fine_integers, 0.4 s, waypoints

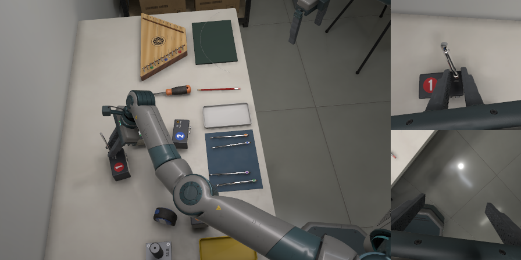R 721 -334 212, 0 0 -100, 0 -100 0, 128. L 860 458 75, 20 53 -82, 94 -35 0, 23. Camera 228 550 1126, 41 -30 -86, -64 -77 -4
72128,-33430,21244,31402,-15,-36,12800,85997,45834,7484,-22277,-15541,-6938,2262

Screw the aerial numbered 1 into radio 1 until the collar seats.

72092,-33468,21254,31407,-15,-18,12800,85839,45744,7573,-21360,-16349,-6714,0
